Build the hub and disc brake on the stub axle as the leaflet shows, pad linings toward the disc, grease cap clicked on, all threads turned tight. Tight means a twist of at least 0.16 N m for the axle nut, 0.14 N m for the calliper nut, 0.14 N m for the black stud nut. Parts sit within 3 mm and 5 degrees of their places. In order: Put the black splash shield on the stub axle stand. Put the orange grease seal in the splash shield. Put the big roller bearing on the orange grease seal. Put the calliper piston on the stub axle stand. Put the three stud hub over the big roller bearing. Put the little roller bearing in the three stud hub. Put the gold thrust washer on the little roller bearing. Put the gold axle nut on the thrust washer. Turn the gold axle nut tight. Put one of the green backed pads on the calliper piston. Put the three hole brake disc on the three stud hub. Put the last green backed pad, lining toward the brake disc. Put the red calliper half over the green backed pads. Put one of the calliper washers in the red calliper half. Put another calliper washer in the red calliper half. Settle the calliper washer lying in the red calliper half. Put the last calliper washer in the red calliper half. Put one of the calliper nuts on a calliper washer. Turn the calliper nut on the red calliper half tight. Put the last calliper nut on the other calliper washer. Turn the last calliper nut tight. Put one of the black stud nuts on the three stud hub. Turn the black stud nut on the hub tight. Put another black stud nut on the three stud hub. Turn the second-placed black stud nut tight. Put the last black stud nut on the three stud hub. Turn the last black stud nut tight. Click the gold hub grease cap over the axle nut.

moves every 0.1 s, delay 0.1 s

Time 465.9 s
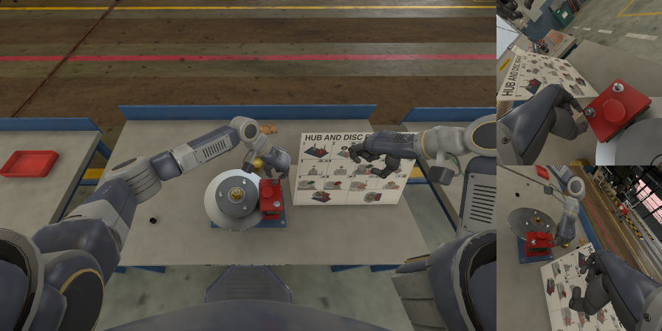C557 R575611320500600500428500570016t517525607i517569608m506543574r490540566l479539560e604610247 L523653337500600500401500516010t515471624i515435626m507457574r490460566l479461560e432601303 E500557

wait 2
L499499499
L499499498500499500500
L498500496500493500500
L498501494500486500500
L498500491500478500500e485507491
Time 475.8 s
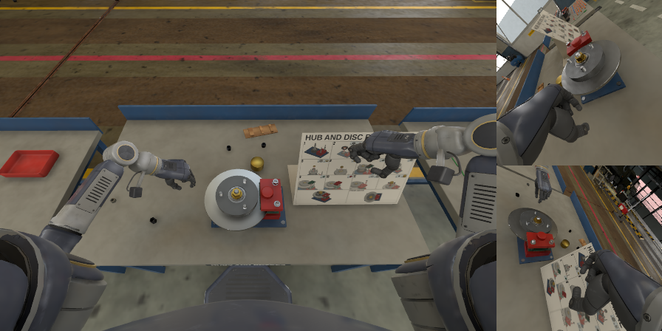C557 R576610320500600500428500570016t517525607i517569608m506543574r490540566l479539560e604610248 L438659329501600500403501474016t515475624i515432625m506457574r490459566l479461560e393609251 E500557

L438514497500484501500
L439515497500485501500
L439515498500485501500e496496493
L439515498500485500500e494494498
L438515497500486500500e494494503
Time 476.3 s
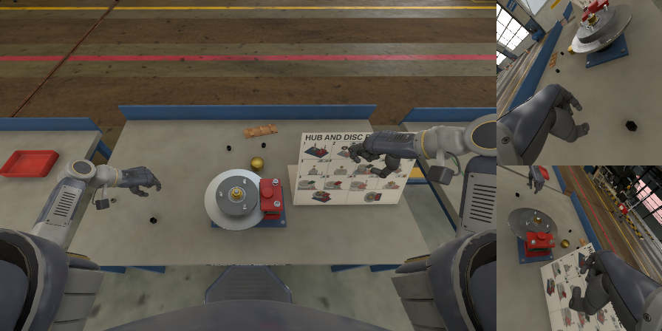C557 R576611320500600500428500570016t517525607i517569608m506543574r490540566l479539560e604610248 L405668328500600500415500447016t515475624i515432625m506457574r490459566l479461560e392608242 E500557

L439515497500487501500e494494508
L440514498500488501500e493492514
L445513498500490500500e493490519
L452511497500492501500e493489522
L464508498500494501500
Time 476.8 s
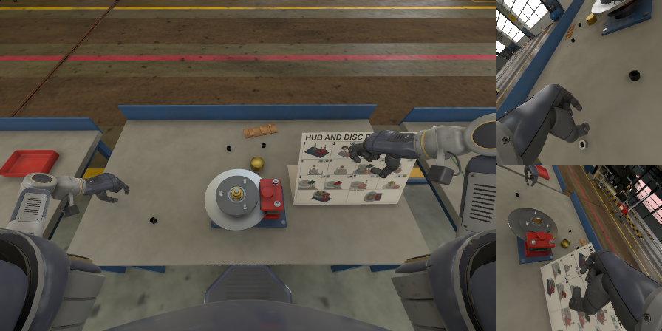C557 R576610320500600500428500570016t517525607i517569608m506543574r490540566l479539560e604610248 L372676327501600500430501428016t515475624i515432625m506457574r490459566l479461560e389604248 E500557

L476506498500496501500
L488503498500498501500
hold
hold
L501499499
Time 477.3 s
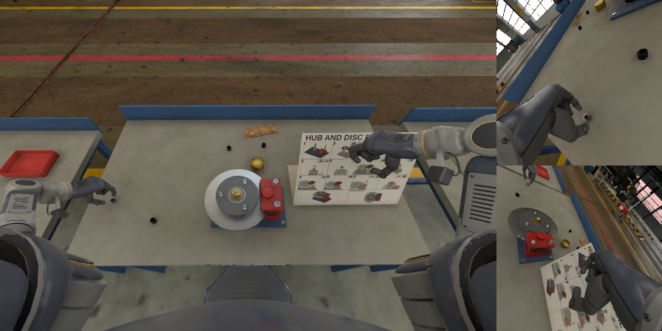C557 R576611320500600500428500570016t517525607i517569608m506543574r490540566l479539560e604610247 L361679326500600500435500424016t515475624i515432625m506457574r490459566l479461560e387601254 E500557

hold
hold
hold
L502499499
hold
hold
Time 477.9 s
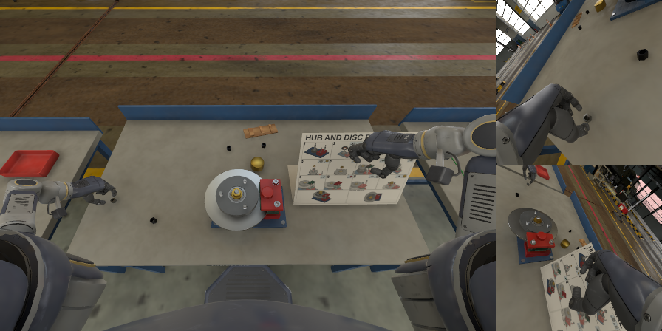C557 R576611320500600500428500570016t517525607i517569608m506543574r490540566l479539560e604610247 L361679326500600500435500424016t515475624i515432625m506457574r490459566l479461560e387602254 E500557

hold
L501505501500499500500
L502511502
L502514501
L501513500
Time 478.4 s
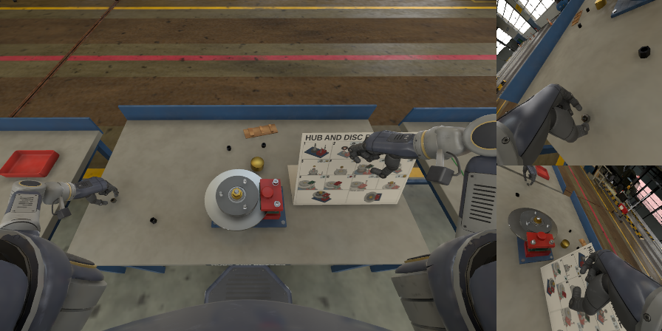C557 R576611320500600500428500570016t517525607i517569608m506543574r490540566l479539560e604610248 L361682327500600500436500423016t515475624i515432625m506457574r490459566l479461560e388602256 E500557

L501508499
hold
hold
hold
L500499499
Lt500495500i500504500
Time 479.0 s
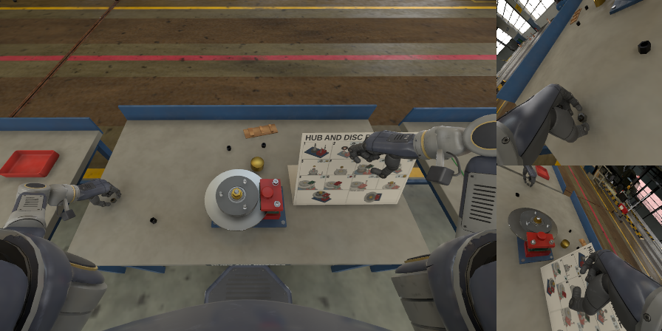C557 R576611320500600500428500570016t517525607i517569608m506543574r490540566l479539560e604610248 L362685327500600500436500423016t515475624i515432625m506457574r490459566l479461560e389603259 E500557

hold
Li500504500
Lt500496500i500505500
hold
Lt500496500i500505500
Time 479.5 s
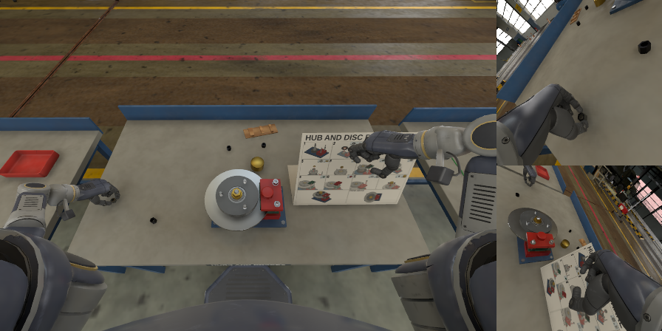C557 R576611320500600500428500570016t517525607i517569608m506543574r490540566l479539560e604610247 L362685327500600500436500423007t515469624i516437626m506457574r490459566l479461560e389603259 E500557

Lt499496500i500505500
Lt500496499i501505499
Lt501489496i502512495m500500497r500500497l500500498
Lt502482493i503518492l501500497
Lt502481493i503518493m500500497r500500497
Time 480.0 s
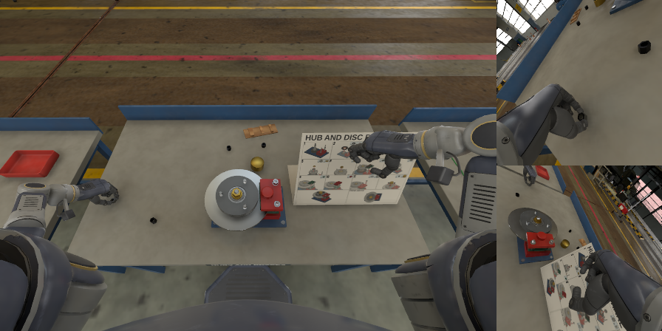C557 R576611320500600500428500570016t517525607i517569608m506543574r490540566l479539560e604610247 L362685327500600500436500423004t515468624i516441625m506456573r490459565l478461558e389603259 E500557

Lt502480493m500500497r500500497l501499497
Lm500500497r500500497
Li503518493m500500497r500500497l500500498
Lm500500497r500500497l500500498
L502495499
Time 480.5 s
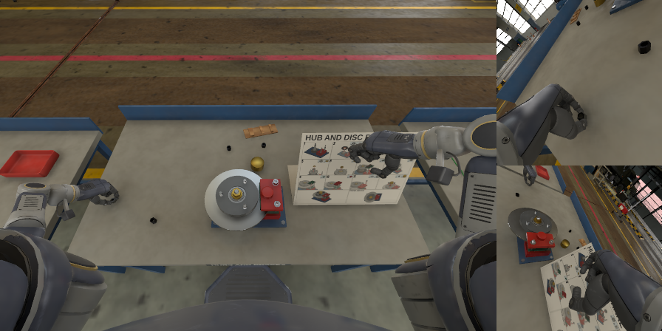C557 R576611320500600500428500570016t517525607i517569608m506543574r490540566l479539560e604610247 L362685327500600500436500423003t515467624i516441625m507456568r490460560l479460555e389603259 E500557

L505487499501501500500t503481494m500500497r500499497l500499498
L514480497500502500500
L530475496500503500500m500500497l500499498e499505466
L545475494500504500500r499499499
L556477494500504500500
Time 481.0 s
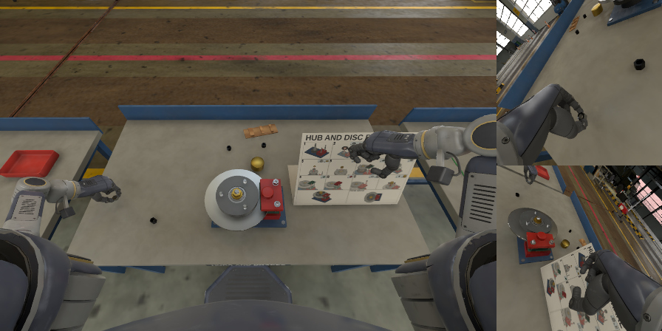C557 R576611320500600500428500570016t517525607i517569608m506543574r490540566l479539560e604610247 L371676326500600500433500426003t515467624i516440625m507456564r490459557l478459552e389604248 E500557

L561479494500504499500m500499499r500499499l500499499e512512472
L562480494500505499500e512510478
L562481494500506499500e512509483
L562482494501506499500e511508488
L562483494500506500500e509507492
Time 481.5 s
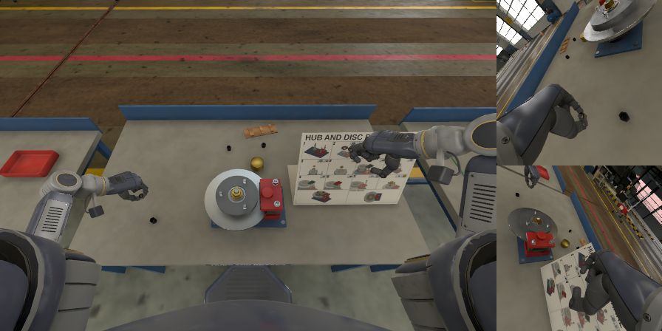C557 R576611320500600500428500570016t517525607i517569608m506543574r490540566l479539560e604610248 L403666323500600500427500432004t515467624i516440625m507455563r490458556l478458550e395610233 E500557

L561482494500506500500e508506497
L561482493500507499500e507506501
L561482493500507499500e506506506
L561483493500507500500e505507511
L561483493500506500500e505507516
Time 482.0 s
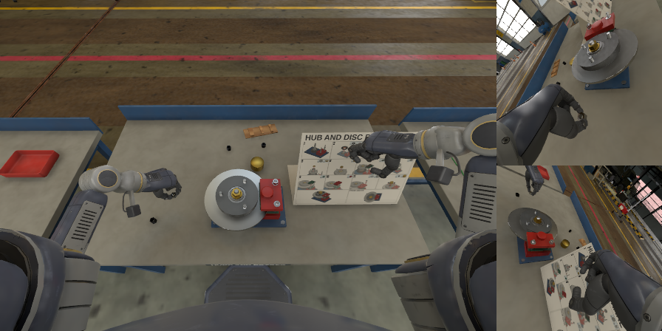C557 R576611320500600500428500570016t517525607i517569608m506543574r490540566l479539560e604610248 L436656320500600500419500441004t515467624i516440625m507455563r490458556l478458550e399614232 E500557

L561482493500506499500
L561482493500507499500
L561483493500507499500
L561483494500506499500
L560482494500505500500
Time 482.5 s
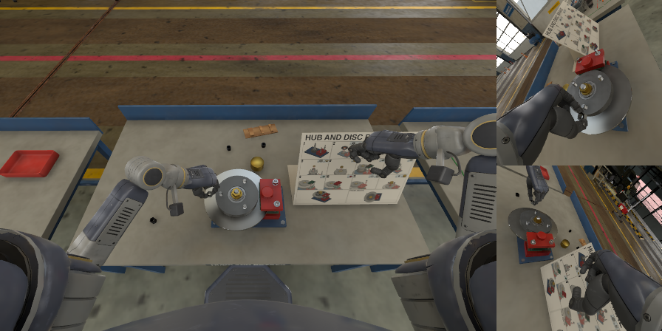C557 R576611320500600500428500570016t517525607i517569608m506543574r490540566l479539560e604610248 L470647317500600500413500452004t515467624i516440625m507455563r490458556l478458550e403618244 E500557

L560482493500505500500
L561483493501505500500
L562483492501505499500
L560487492500505499500
L558493493500505499500e530488548
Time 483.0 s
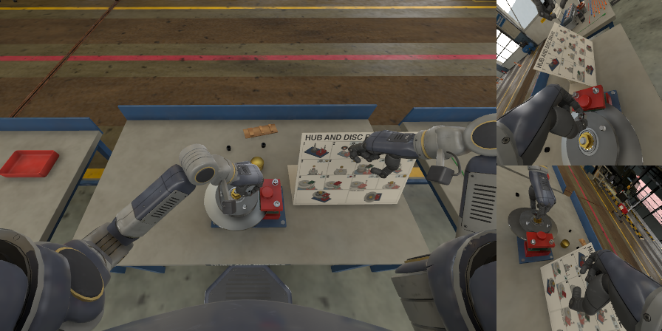C557 R575611320500600500428500570016t517525607i517569608m506543574r490540566l479539560e604610248 L503638314500600500408500460004t515467624i516440625m507455563r490458556l478458550e416620269 E500557

L550503494501504499500
L536515496
L520522497500501499500
L508523497
L501517498
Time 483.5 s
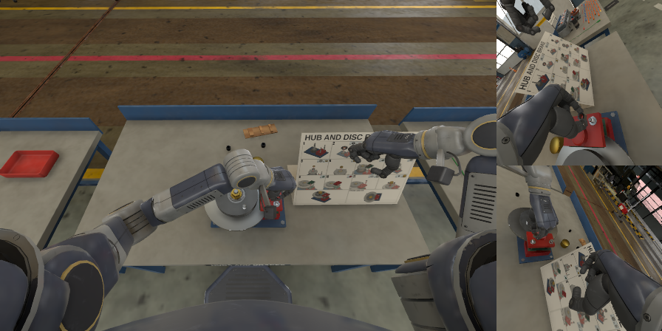C557 R575611320500600500428500570016t517525607i517569608m506543574r490540566l479539560e604610247 L523644312500600500407500464004t515467624i516440625m507455563r490458556l478458550e428618283 E500557

L499508499
L499502500501500500500
hold
L499499499
hold
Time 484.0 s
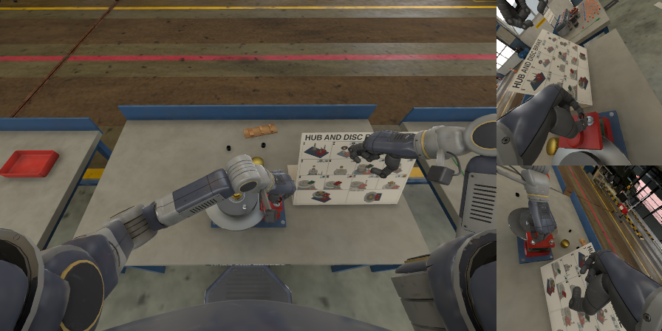C557 R575611320500600500428500570016t517525607i517569608m506543574r490540566l479539560e604610247 L523647312500600500407500464004t515467624i516440625m507455563r490458556l478458550e428619281 E500557

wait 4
L498499499
hold
hold
hold
L498500498500500501500
L497501498
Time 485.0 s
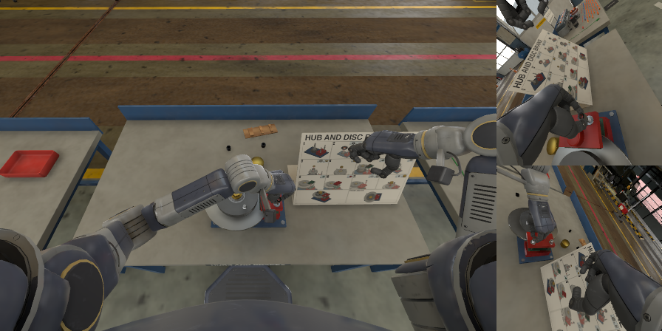C557 R575611320500600500428500570016t517525607i517569608m506543574r490540566l479539560e604610248 L523647312500600500407500464004t515467624i516440625m507455563r490458556l478458550e428619281 E500557

L497504498
L498508499
L499511499
L499511499
L499508499
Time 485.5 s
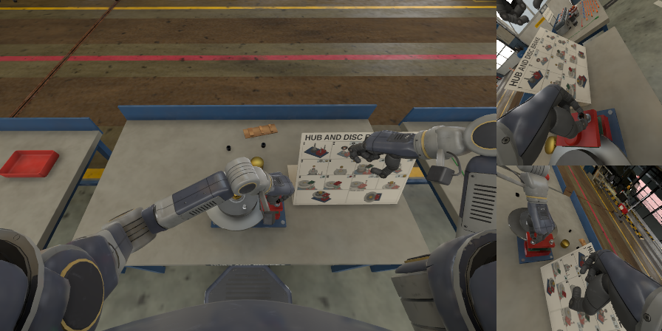C557 R575611320500600500428500570016t517525607i517569608m506543574r490540566l479539560e604610248 L522650312499600500407500464004t515467624i516440625m507455563r490458556l478458550e428620279 E500557

hold
hold
L499500499
hold
L499500499
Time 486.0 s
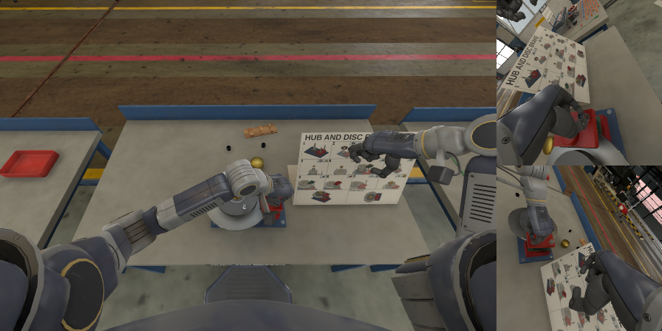C557 R575611320500600500428500570016t517525607i517569608m506543574r490540566l479539560e604610248 L523652312499600500407500464004t515466624i516440625m507455563r490458556l478458550e428621278 E500557

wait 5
Lt502487496i502513496
Lt501496499i501504499
L498501499t500501500i500499500
Lt500502500i500498500
Lt500503500i500498500
hold
hold
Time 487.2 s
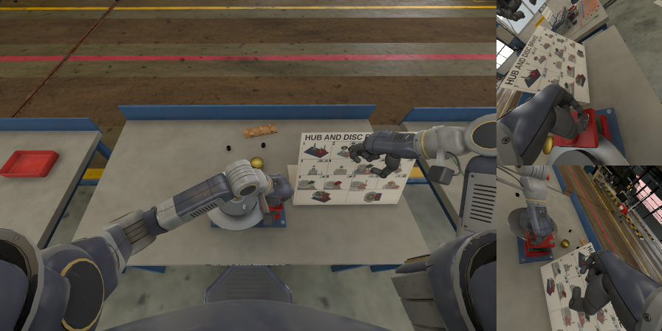C557 R575611320500600500428500570016t517525607i517569608m506543574r490540566l479539560e604610248 L522652312499600500407499464008t515469624i516437626m507455563r490458556l478458550e427621278 E500557

hold
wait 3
L497502502
L495504506500500499500
L495503508
L496500507
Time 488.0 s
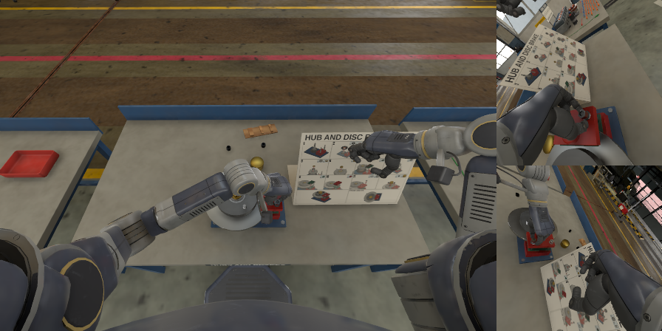C557 R575611320500600500428500570016t517525607i517569608m506543574r490540566l479539560e604610248 L521653314500600500407500464009t515470624i516436626m507455563r490458556l478458550e427621278 E500557

L497499504m500500502r500501502l500501501
Lm500499504r500503503l501503503
Lm500501507r500501506l500501504
Lm500501504r500501504l500501503
L498499499m500502505l500501505
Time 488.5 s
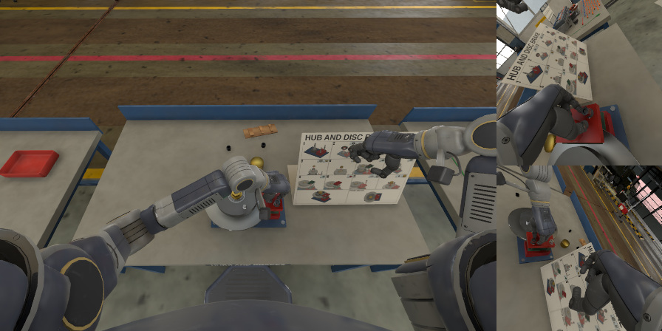C557 R575611320500600500428500570016t517525607i517569608m506543574r490540566l479539560e604610247 L521653316500600500407500464009t515470624i516436626m507456568r490460560l478460554e426621278 E500557

L495499499i499500500m500501504r500499504l501501504
L494499495l501500504
L501499481m499500502r499500503
L509499472m499499502
L516500480r500501501
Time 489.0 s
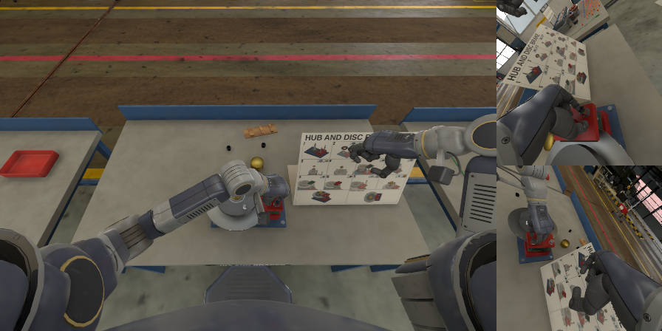C557 R576611320500600500428500570016t517525607i517569608m506543574r490540566l479539560e604610247 L521653311500600501407501464011t515470624i514431627m506457573r490459565l479461559e426622275 E500557

L515500499
L503499519
L490500527
L482500518t497499500
L483499501t494496499e488502491
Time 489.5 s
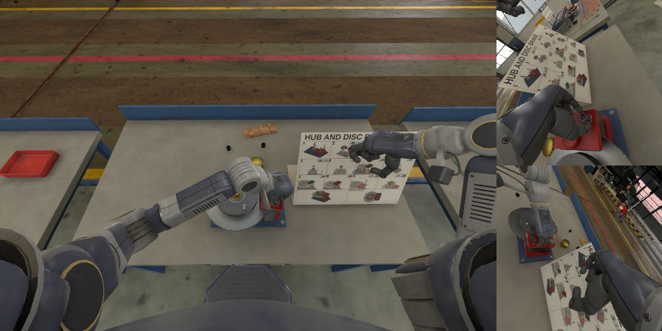C557 R575611320500600500428500570016t517525607i517569608m506543574r490540566l479539560e604610248 L522653316500600500407500464012t517473625i515436626m506456574r490460566l479461559e428621280 E500557

L495499479t498498500
L508499470
L516500479t501500500
L515500498
L503499520
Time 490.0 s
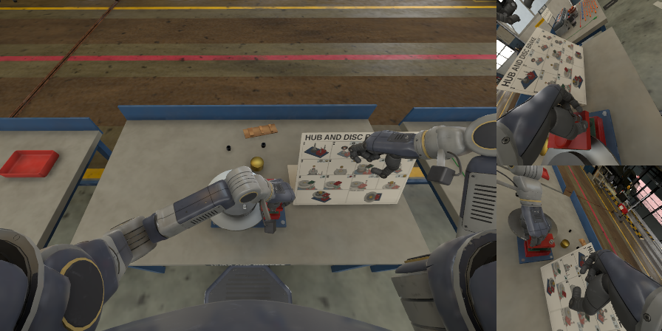C557 R575610320500600500428500570016t517525607i517569608m506543574r490540566l479539560e604610247 L523653308500600500407500464009t514470625i515435626m506456575r490460566l479461559e428623275 E500557

L490500528
L482500518
L483499500t495495499
L495499479
L508499470t500499500
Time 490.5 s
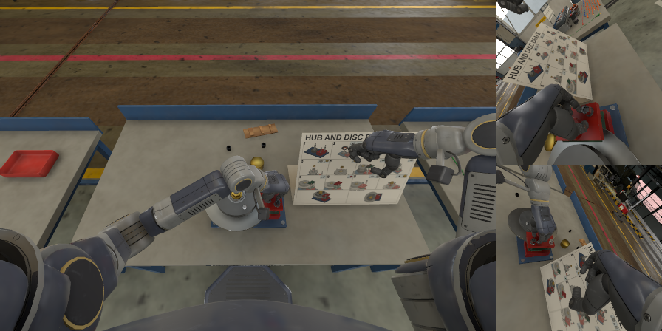C557 R575611320500600500428500570016t517525607i517569608m506543574r490540566l479539560e604610247 L520653314500600500407500464009t515471624i515436626m506456574r490460566l479461559e427621276 E500557

L516500479
L515500498
L503499520
L490500528e494490515
L482500518
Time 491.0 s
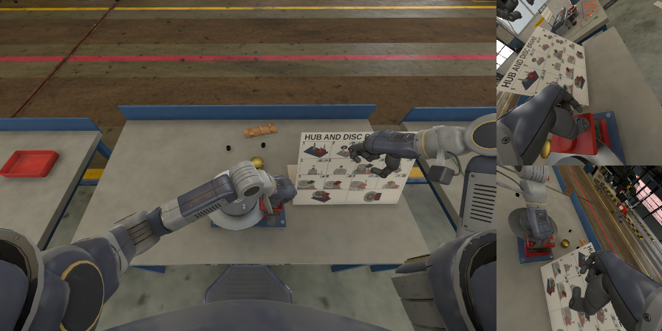C557 R575610320500600500428500570016t517525607i517569608m506543574r490540566l479539560e604610248 L524653313500600500406500465012t520473625i515436626m506456574r490460566l479461559e429622278 E500557

L483500501t494496499
L495500478t498499500
L508498470t500499500
L516499479t501500500
L515500499
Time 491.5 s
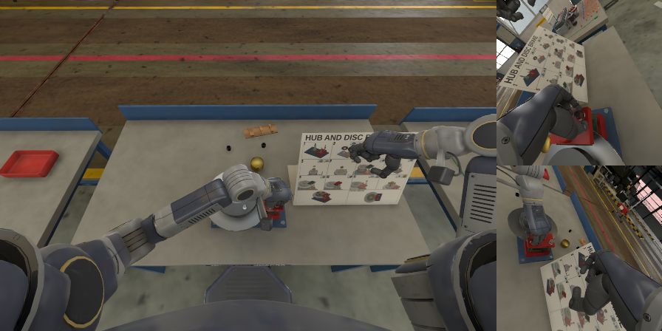C557 R576611320500600500428500570016t517525607i517569608m506543574r490540566l479539560e604610247 L522653308500600500407500464010t515470625i515434626m506456575r490460566l479461559e427623273 E500557

L503500520
L490500528
L482499518
L483499500t495495499
L495500479
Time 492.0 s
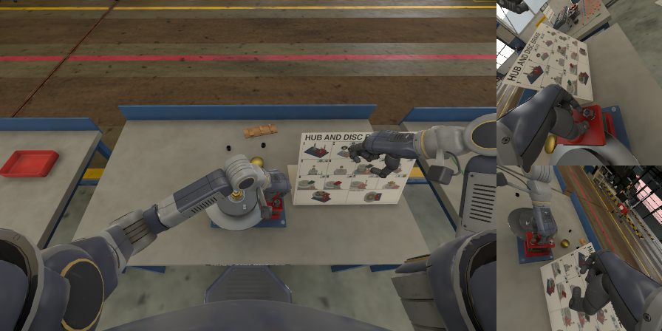C557 R575611320500600500428500570016t517525607i517569608m506543574r490540566l479539560e604610247 L521653316500600500407500464010t516471625i515436626m506456574r490460566l479461559e428621278 E500557

L508499470t500499500e503506489
L516499479
L515500498
L503500520
L490500528
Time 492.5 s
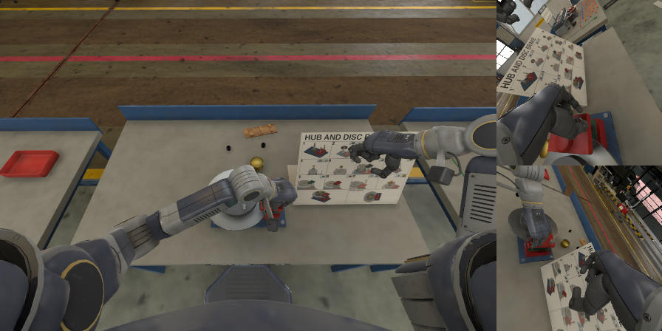C557 R575611320500600500428500570016t517525607i517569608m506543574r490540566l479539560e604610248 L525653310500600500407500464009t515470625i515436626m506456574r490460566l479461559e429623277 E500557

L482499518
L483499501t494495499
L495500479t498499499
L508499470
L516499479
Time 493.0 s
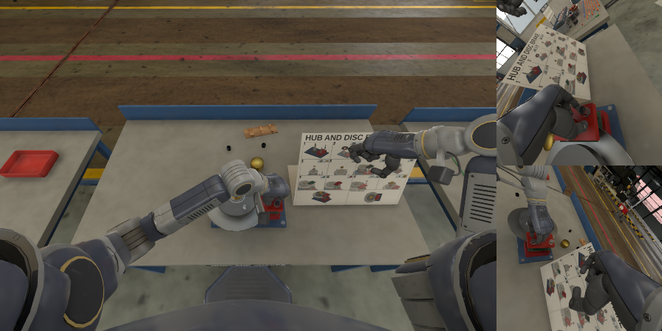C557 R576611320500600500428500570016t517525607i517569608m506543574r490540566l479539560e604610247 L521653311500600501407501464011t514470624i514432627m506456575r490460566l479461559e427623274 E500557

L515500498t501500500
L503500520
L490499529
L482499518t497499500e489496502
L483500500t494495499
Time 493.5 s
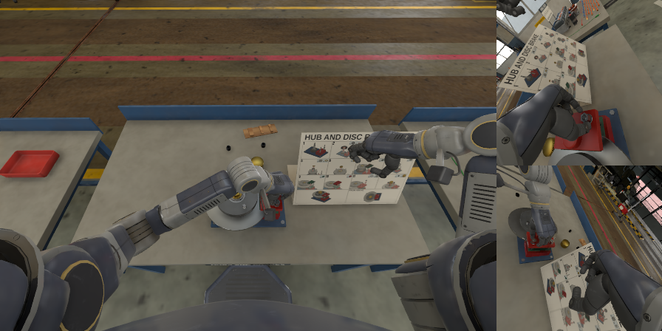C557 R575611320500600500428500570016t517525607i517569608m506543574r490540566l479539560e604610248 L522653316500600500407500464012t517473625i515436626m506456574r490460566l479461559e429621279 E500557

L495500479t498498500
L507499470t500499500
L516499479t501500500
L515500498
L503499520
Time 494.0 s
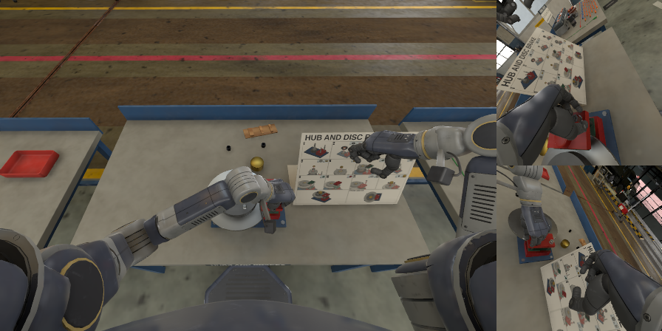C557 R575611320500600500428500570016t517525607i517569608m506543574r490540566l479539560e604610247 L523653308500600500407500464009t515470624i515435626m506456575r490460566l479461559e429624273 E500557

L490499529
L482499518
L483500500t495495499
L495500479t499498500
L508499470e503506489
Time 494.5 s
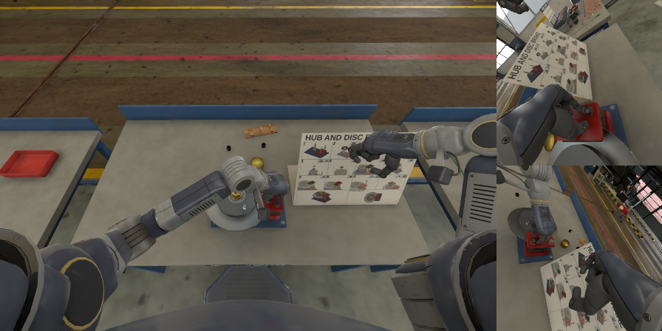C557 R575611320500600500428500570016t517525607i517569608m506543574r490540566l479539560e604610247 L520653314500600500407500464009t515471624i515436626m506456574r490460566l479461559e428622275 E500557

L516499479
L515500498
L503500520
L490500529t500501500
L482499518
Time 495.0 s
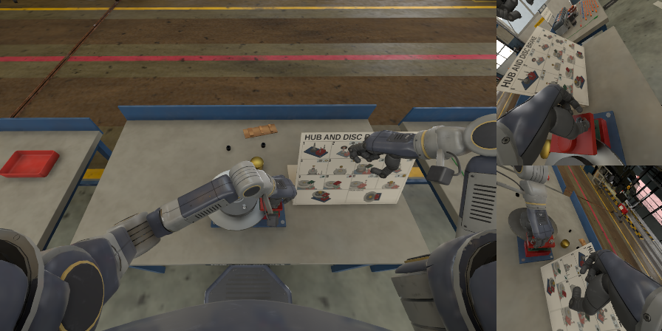C557 R575611320500600500428500570016t517525607i517569608m506543574r490540566l479539560e603610248 L524653313500600500406500465012t520473625i515436626m506456574r490460566l479461559e430622278 E500557

L483499500t495495499
L495500479
L507499470t500499500
L516499479
L514500498
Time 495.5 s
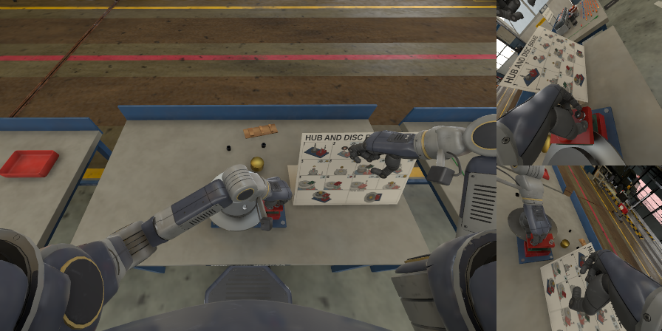C557 R576611320500600500428500570016t517525607i517569608m506543574r490540566l479539560e604610247 L522653308500600500407500464010t515470625i515434626m506456575r490460566l479461559e428624272 E500557

L499500518
L485500526
L486499519
L494499506
hold
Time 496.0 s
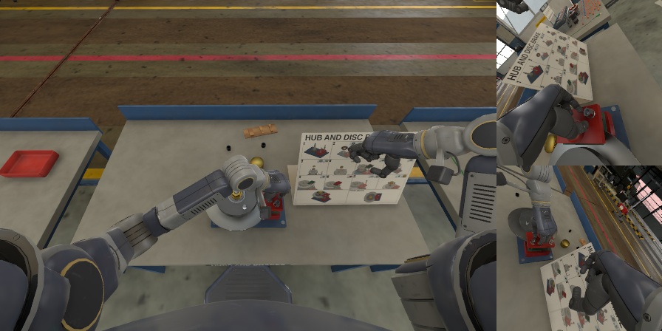C557 R575611320500600500428500570016t517525607i517569608m506543574r490540566l479539560e604610247 L521653316500600500407500464010t515471625i515436626m506456574r490460566l479461559e429622276 E500557

hold
hold
L498500499
L495500498
L493499493e495501495
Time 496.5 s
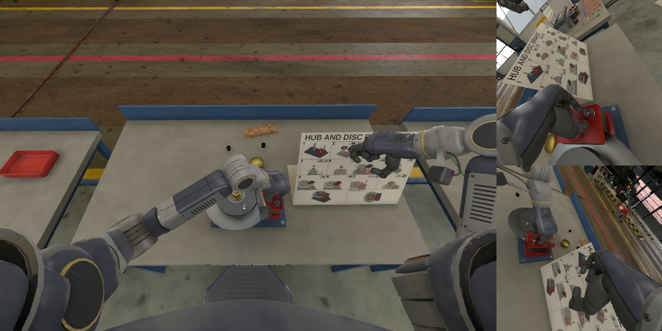C557 R575611320500600500428500570016t517525607i517569608m506543574r490540566l479539560e604610248 L521653316500600500407500464009t515471625i515436626m506456574r490460566l479461559e428622276 E500557

L500499481
L509500472
L516500478
L516500496
L504499517
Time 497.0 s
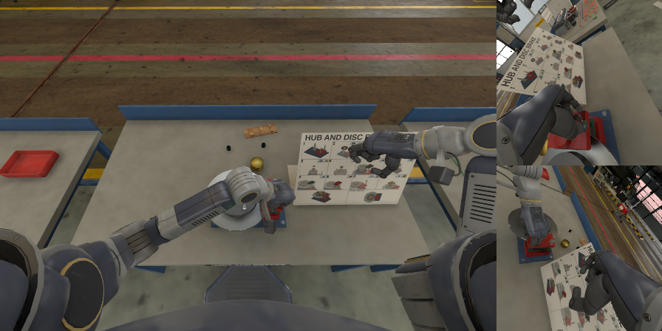C557 R575611320500600500428500570016t517525607i517569608m506543574r490540566l479539560e604610248 L524653308500600500407500464010t515471625i515436626m506456574r490460566l479461559e429624273 E500557

L491499528
L483499519
L482500503t494495499
L494500480t498498499
L507499470
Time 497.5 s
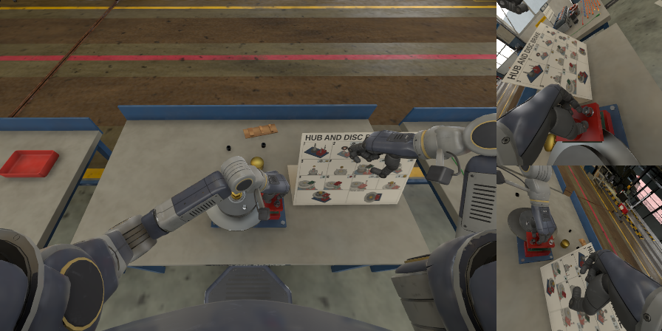C557 R575611320500600500428500570016t517525607i517569608m506543574r490540566l479539560e604610247 L520653314500600500407500464009t514470625i515436626m506456574r490460566l479461559e428622275 E500557

L515499478t501500500
L515500496
L505500518
L492500529e495490518
L483499519
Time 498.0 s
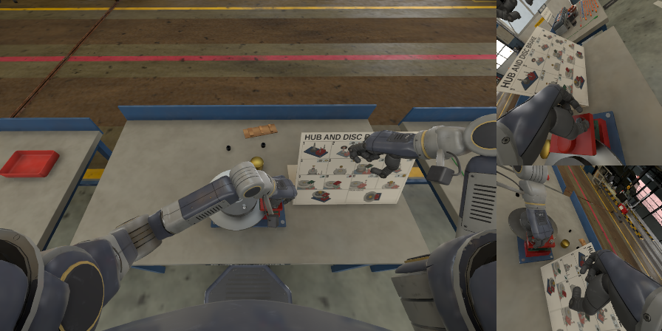C557 R575611320500600500428500570016t517525607i517569608m506543574r490540566l479539560e603610248 L525653313500600500406500465011t520473625i515436626m506456574r490460566l479461559e431623277 E500557

L481499504t493495499
L494500480t498498499
L507499470
L515499478i500501499
L515500496i501505498
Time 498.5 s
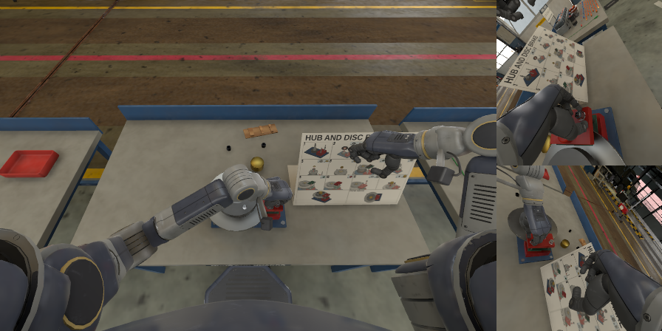C557 R576611320500600500428500570016t517525607i517569608m506543574r490540566l479539560e604610247 L523653308500600500407500464010t515470624i515434626m506456575r490460566l479461559e429624272 E500557

L504500518i500501499
L492500528
L483499519
L482499503i500499501
L494500480t499498500e495506485
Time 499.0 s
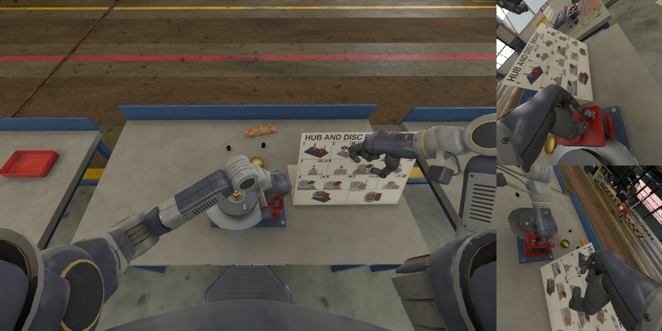C557 R575611320500600500428500570016t517525607i517569608m506543574r490540566l479539560e604610247 L521653316500600500407500464010t515471624i515437625m506456575r490460566l479461559e429622277 E500557

L507499470e502506488
L515499478
L516500496i501506499
L505500518i500502499
L492500528
